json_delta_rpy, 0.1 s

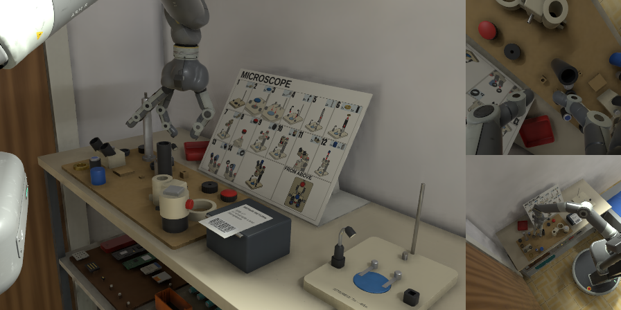R 501 541 142, -5 2 -100, -88 46 5, 30, tips 0 -27 176, 30 125 157, 0 25 178, -30 125 157. Base. Camera 225 -547 473, 33 88 -34, 94 -35 1

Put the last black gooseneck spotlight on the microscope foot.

{"arm": {"position": {"x": -5.5, "y": 18.6, "z": -3.3}, "rotation": {"roll": 0.0, "pitch": 0.0, "yaw": 3.8}}}
